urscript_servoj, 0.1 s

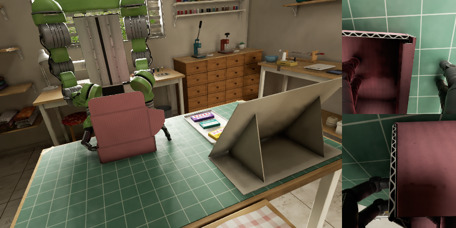R joints -27 -24 39 95 137 90 90, 511 -59 28, 62 0 -78, 0 100 0, 5, tips 19 -9 128, 18 13 127, -18 13 129, -18 -9 127. L joints -7 -14 59 63 128 137 47, 485 149 14, 1 -1 -100, -3 100 -1, 126, tips 18 74 147, 18 -74 147, -18 -74 146, -18 74 146. Torso joints 735. Base. Camera 1206 88 453, -89 19 -41, 25 96 -9
servoj([-0.4690, -0.4172, 0.6729, 1.6634, 2.3827, 1.5640, 1.5632]) # right
rq_move(244) # right
set_thumb([0.019, -0.009, 0.128]) # right
set_index([0.018, 0.013, 0.127]) # right
set_middle([-0.018, 0.013, 0.129]) # right
set_ring([-0.018, -0.009, 0.127]) # right
servoj([-0.1141, -0.2368, 1.0289, 1.0922, 2.2392, 2.3975, 0.8125]) # left
rq_move(0) # left
set_thumb([0.018, 0.074, 0.147]) # left
set_index([0.018, -0.074, 0.147]) # left
set_middle([-0.018, -0.074, 0.146]) # left
set_ring([-0.018, 0.074, 0.146]) # left
set_torso([0.735])
set_base([0.000, 0.000, 0.0000])

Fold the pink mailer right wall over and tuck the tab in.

servoj([-0.4675, -0.4076, 0.6775, 1.6533, 2.3808, 1.5788, 1.5560]) # right
rq_move(239) # right
set_thumb([0.019, -0.010, 0.128]) # right
set_index([0.018, 0.014, 0.127]) # right
set_middle([-0.018, 0.014, 0.129]) # right
set_ring([-0.018, -0.010, 0.127]) # right
servoj([-0.1529, -0.2354, 0.9982, 1.0808, 2.1877, 2.3552, 0.8523]) # left
rq_move(19) # left
set_index([0.018, -0.041, 0.153]) # left
set_middle([-0.018, -0.071, 0.147]) # left
set_ring([-0.018, 0.075, 0.146]) # left
set_torso([0.734])
